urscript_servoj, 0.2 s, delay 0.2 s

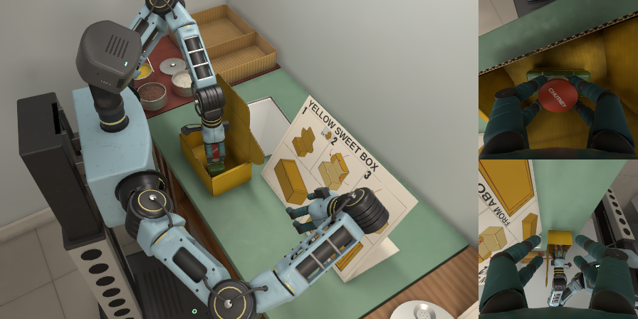R joints 73 70 -48 88 -54 111 16, 422 -312 213, -18 62 -76, -96 -28 0, 50, tips 19 -33 131, 19 33 131, -19 33 131, -19 -33 131. L joints 134 25 -124 131 -65 57 168, 312 65 64, 0 -1 -100, 16 99 -1, 30, tips 19 23 130, 19 -24 130, -19 -26 131, -19 25 131. Torso joints 642. Base. Camera 79 -800 1065, 22 61 -76, 94 -34 0
servoj([1.2706, 1.2207, -0.8325, 1.5314, -0.9442, 1.9314, 0.2725]) # right
rq_move(142) # right
set_thumb([0.019, -0.033, 0.131]) # right
set_index([0.019, 0.033, 0.131]) # right
set_middle([-0.019, 0.033, 0.131]) # right
set_ring([-0.019, -0.033, 0.131]) # right
servoj([2.3320, 0.4328, -2.1621, 2.2877, -1.1281, 0.9980, 2.9278]) # left
rq_move(186) # left
set_thumb([0.019, 0.023, 0.130]) # left
set_index([0.019, -0.024, 0.130]) # left
set_middle([-0.019, -0.026, 0.131]) # left
set_ring([-0.019, 0.025, 0.131]) # left
set_torso([0.642])
set_base([0.000, 0.000, 0.0000])

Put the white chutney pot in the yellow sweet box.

servoj([1.2705, 1.2200, -0.8327, 1.5303, -0.9443, 1.9316, 0.2723]) # right
rq_move(141) # right
set_thumb([0.019, -0.033, 0.130]) # right
servoj([2.3236, 0.4249, -2.1720, 2.2883, -1.1442, 0.9835, 2.9365]) # left
rq_move(219) # left
set_thumb([0.019, 0.012, 0.127]) # left
set_index([0.019, -0.005, 0.125]) # left
set_middle([-0.019, -0.005, 0.124]) # left
set_ring([-0.019, 0.005, 0.124]) # left
